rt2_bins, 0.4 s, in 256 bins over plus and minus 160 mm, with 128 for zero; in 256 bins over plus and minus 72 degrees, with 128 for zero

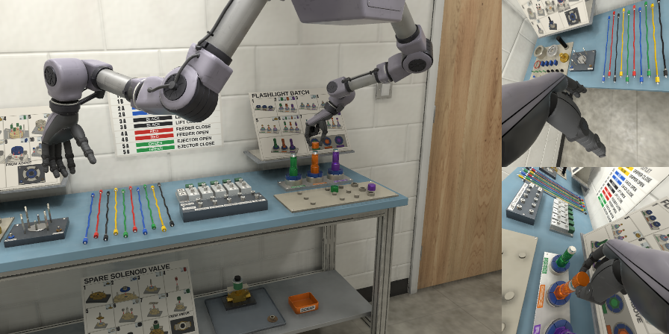R 348 -469 1032, 0 0 -100, 90 44 0, 13, tips 14 27 124, 22 66 125, 5 45 63, -12 42 56, -28 40 51. L 492 451 1140, -37 -5 -93, -93 -7 37, 96, tips 15 12 123, 26 -105 124, 5 -106 125, -16 -106 122, -40 -102 103. Base. Camera -441 945 1402, 60 -75 -28, -79 -61 -3

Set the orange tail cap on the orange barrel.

0 130 127 124 128 128 133 255 128 128 128 128 128 128 128 128 128 128 128 128 128 128 128 128 128 128 128 128 128 0 128 128 128 128 128 128 128 128 128 128 128 128 128 128 128 128 128 128
